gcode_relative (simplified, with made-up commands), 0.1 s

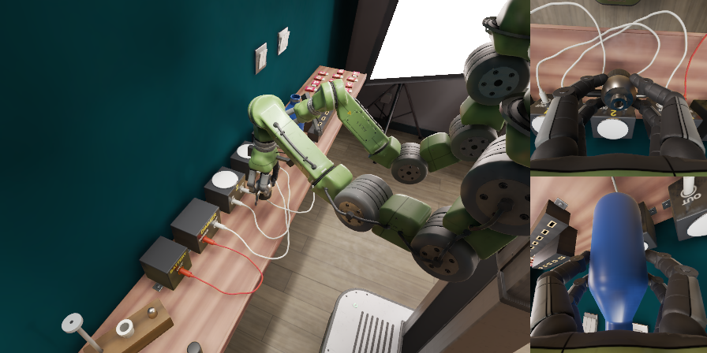R 572 -281 177, 58 -41 -71, 58 82 0, 70, tips 19 -44 146, 18 42 147, -18 42 147, -18 -43 147. L 542 31 131, 1 0 -100, -2 100 0, 28, tips 20 22 146, 18 -22 146, -18 -22 146, -18 23 146. Base. Camera 276 621 766, 30 -67 -68, -91 -42 2

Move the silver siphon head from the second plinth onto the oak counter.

T1 G91 G1 X-1.2 Y13.0 Z-6.4 A0.0 B0.0 C0.0 S55.1
T2 G91 G1 X-6.5 Y0.6 Z-12.9 A0.0 B0.0 C0.0 S13.4
